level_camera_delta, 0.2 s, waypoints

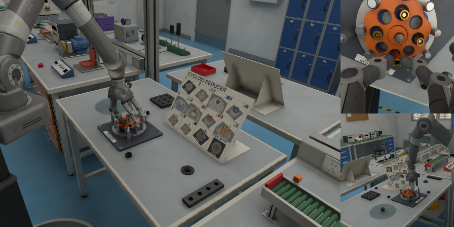R -209 632 1080, 7 100 -5, 91 -9 -40, 9, tips 0 -17 176, 30 95 176, 0 15 178, -30 96 176. Base. Camera 722, 1 48 87, 100 -2 0

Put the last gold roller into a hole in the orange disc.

R500505500500500500491t500511496i500500500m500483492r500500500 B500500500
